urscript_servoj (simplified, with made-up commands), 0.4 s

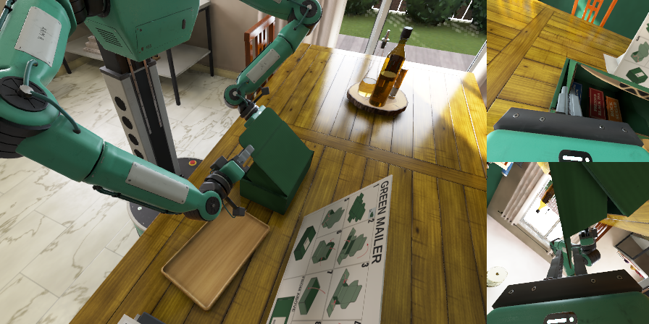R joints 80 43 -131 87 -150 -62 159, 530 -133 189, -7 100 1, -61 -3 -80, 20. L joints 72 19 -126 111 4 -92 136, 531 69 100, 84 8 -53, 18 -97 14, 2. Torso joints 730. Base. Camera 823 -590 688, -39 59 -70, 83 56 1
right: servoj([1.3988, 0.7562, -2.2873, 1.5137, -2.6124, -1.0797, 2.7805])
right: rq_move(209)
left: servoj([1.2634, 0.3239, -2.1952, 1.9444, 0.0657, -1.6003, 2.3706])
left: rq_move(251)
set_torso([0.730])
set_base([0.000, 0.000, 0.0000])

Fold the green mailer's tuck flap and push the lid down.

right: servoj([1.4033, 0.7418, -2.2860, 1.5246, -2.6003, -1.0569, 2.7937])
right: rq_move(255)
left: servoj([1.2622, 0.3256, -2.1935, 1.9445, 0.0661, -1.5963, 2.3736])
left: rq_move(255)
set_base([0.000, 0.000, -0.0004])
